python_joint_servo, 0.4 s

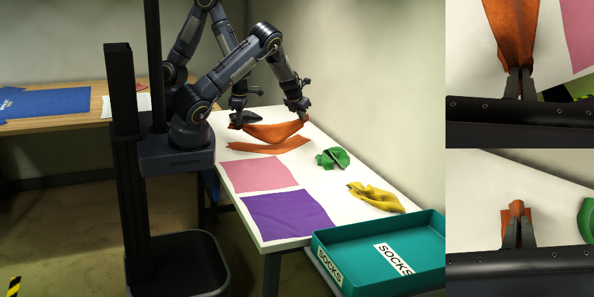R joints -19 57 3 85 -53 19 37, 615 31 926, 48 24 -85, 44 -90 0, 5. L joints -40 37 -11 125 -22 31 20, 320 47 922, 0 0 -100, -52 -86 -1, 4. Torso joints 565. Base. Camera -187 -1434 1568, 25 86 -44, 96 -28 1
right.servo_j([-0.335, 0.998, 0.045, 1.478, -0.925, 0.338, 0.640])
right.gripper.move(0.005)
left.servo_j([-0.705, 0.647, -0.189, 2.179, -0.378, 0.538, 0.348])
left.gripper.move(0.004)
torso.move(0.565)
base.move(0.000, 0.000, 0.000)

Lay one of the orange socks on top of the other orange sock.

right.servo_j([-0.251, 0.976, 0.051, 1.532, -0.988, 0.287, 0.637])
right.gripper.move(0.006)
left.servo_j([-0.764, 0.747, -0.166, 2.112, -0.350, 0.523, 0.413])
left.gripper.move(0.000)
torso.move(0.566)
